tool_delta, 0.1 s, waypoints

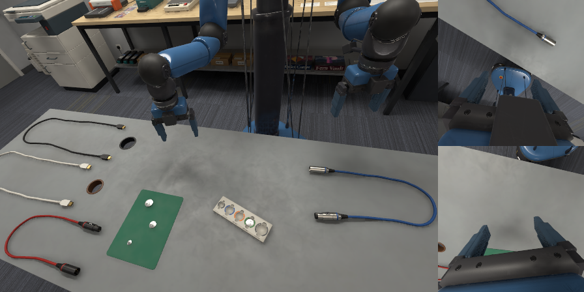R -192 465 476, 0 100 0, 100 0 7, 94. L 319 418 460, 0 100 0, -100 0 -7, 94. Base. Camera 566, -10 75 66, 99 14 0

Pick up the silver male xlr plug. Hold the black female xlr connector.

R499500500 L501500500 B531412522
